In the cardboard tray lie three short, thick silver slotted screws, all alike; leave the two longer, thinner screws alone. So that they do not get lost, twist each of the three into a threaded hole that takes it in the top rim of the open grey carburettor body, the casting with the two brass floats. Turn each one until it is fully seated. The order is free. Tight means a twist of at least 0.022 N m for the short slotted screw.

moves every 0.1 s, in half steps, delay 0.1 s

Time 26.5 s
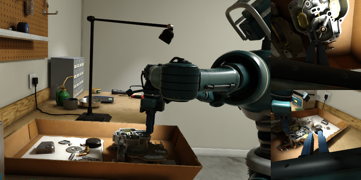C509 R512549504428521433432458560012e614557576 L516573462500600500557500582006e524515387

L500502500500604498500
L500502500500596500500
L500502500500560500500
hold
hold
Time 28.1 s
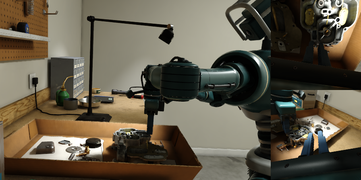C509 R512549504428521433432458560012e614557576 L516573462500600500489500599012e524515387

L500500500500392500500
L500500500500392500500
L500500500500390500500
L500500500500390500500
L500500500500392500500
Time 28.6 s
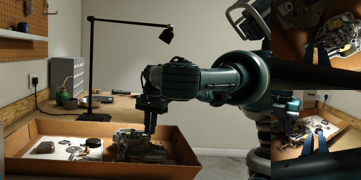C509 R512549504428521433432458560012e614557576 L516573462500600500408500540012e524515387

L500500500500392500500
L500500500500390500500
L500500500500392500500
L500500500500392500500
L500500500500390500500
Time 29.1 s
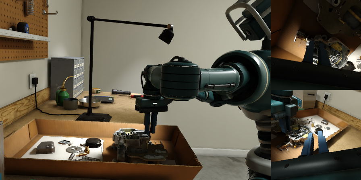C509 R512549504428521433432458560012e614557576 L516573462500600500419500442012e524515387

L500500500500392500500
L500500500500392500500
L500500500500390500500
L500500500500390500500
L500500500500392500500
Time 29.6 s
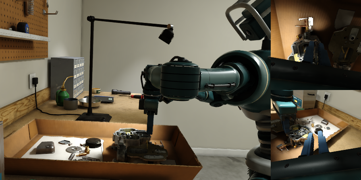C509 R512549504428521433432458560012e614557576 L516573462500600500510500400012e524515387

L500500500500392500500
L500500500500390500500
L500500500500392500497
L500500500500392500497
L500500500500406500497
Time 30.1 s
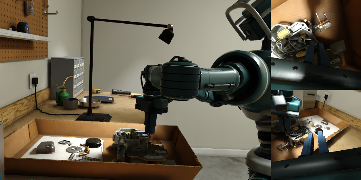C509 R512549504428521433432458560012e614557576 L516573462500600500590500457009e524515387

L500500500500482500500
L500500500500566502500
L500500500500604500500
L500500500500608500497
L500500500500608500500
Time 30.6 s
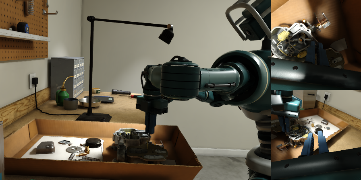C509 R512549504428521433432458560012e614557576 L516573462500600500561500421006e524515387

L500500500500610500500
L500500500500610500500
L500500502500610500500
L500500502500608500500
L500500500500608500500
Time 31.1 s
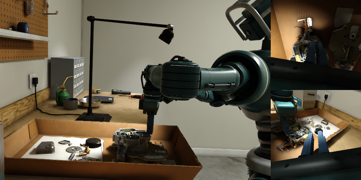C509 R512549504428521433432458560012e614557576 L516573462500600500462500408006e524515387

L500500500500608500500
L500500500500610500500
L500500500500610500500
L500500500500608500500
L500500500500608500500
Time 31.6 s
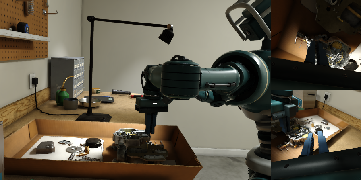C509 R512549504428521433432458560012e614557576 L516573462500600500401500486006e524515387

L500500500500610500500
L500500500500608500500
L500500500500608500500
L500500500500608500500
L500500500500610500500
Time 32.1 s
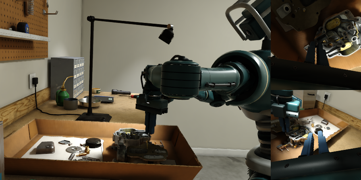C509 R512549504428521433432458560012e614557576 L516573462500600500437500578006e524514387

L500500500500610500500
L500500500500608500500
L500500500500608500500
L500500500500610500500
L500500500500610500500
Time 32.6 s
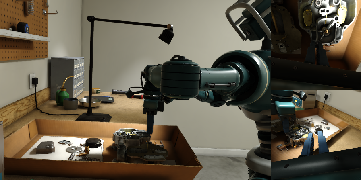C509 R512549504428521433432458560012e614557576 L516573462500600500536500593006e524515387

L500500500500608500500
L500500500500608500500
L500500500500602500500
L500500500500564500500
hold
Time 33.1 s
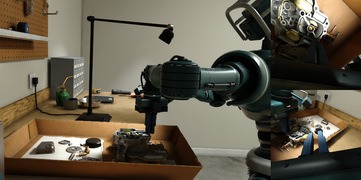C509 R512549504428521433432458560012e614557576 L516573462500600500595500530006e524515387

hold
L500500500500500500500
hold
L500500500500492500506
L500500500500454502500
L500500500500412502500
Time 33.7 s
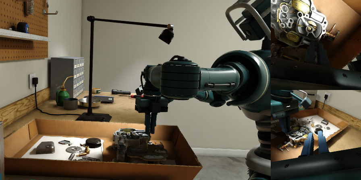C509 R512549504428521433432458560012e614557576 L516573462500600500590500543012e524515387

L500500500500394500500
L500500500500392500500
L500500500500392500500
L500500500500392500500
L500500500500390500500
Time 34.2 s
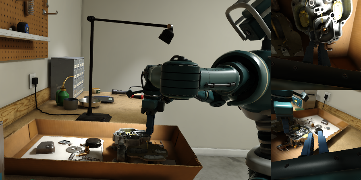C509 R512549504428521433432458560012e614557576 L516573462500600500510500599012e524515387

L500500500500390500500
L500500500500392500500
L500500500500390500500
L500500500500390500500
L500500500500392500500
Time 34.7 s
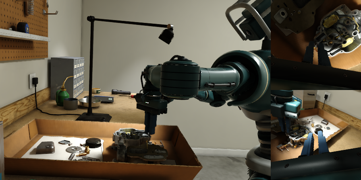C509 R512549504428521433432458560012e614557576 L516573462500600500419500559012e524515387

L500500500500392500500
L500500500500392500500
L500500500500390500500
L500500500500390500500
L500500500500390500500
